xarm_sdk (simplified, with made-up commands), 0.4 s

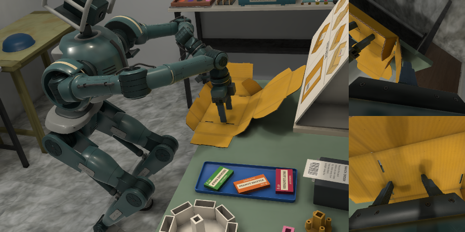R 549 -30 753, 9 0 -100, -2 100 0, 74. L 472 180 795, 71 -19 -67, -10 92 -37, 0. Base. Camera 907 -1183 1529, -37 76 -53, 92 36 -14
right.set_servo_cartesian([548.8, -30.2, 752.6, -179.8, 5.2, -178.9])
right.set_gripper_position(572)
left.set_servo_cartesian([471.9, 179.6, 795.5, -151.1, 39.7, -154.4])
left.set_gripper_position(0)
base.move(0.0, 0.0, 0.0)

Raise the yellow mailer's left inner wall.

right.set_servo_cartesian([546.6, -31.6, 738.6, -178.6, 4.7, -178.1])
right.set_gripper_position(575)
left.set_servo_cartesian([483.5, 123.2, 824.2, -150.6, 39.8, -154.1])
base.move(0.1, 0.0, 0.0)
